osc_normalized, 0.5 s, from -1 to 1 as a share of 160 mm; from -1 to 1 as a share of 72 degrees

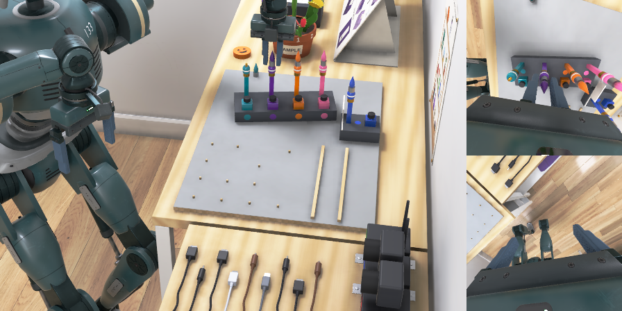R 368 -195 1089, 0 0 -100, 0 -100 0, 110. L 316 507 954, -1 0 -100, 89 45 -1, 23. Base. Camera 1330 -985 1967, -49 64 -59, 80 60 -1

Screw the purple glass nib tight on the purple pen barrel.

[0.000, 0.000, 0.000, 0.000, 0.000, 0.000, -1.00, 0.002, 0.001, -0.001, 0.006, 0.005, 0.497, 0.57, 0.000, 0.000, 0.000]
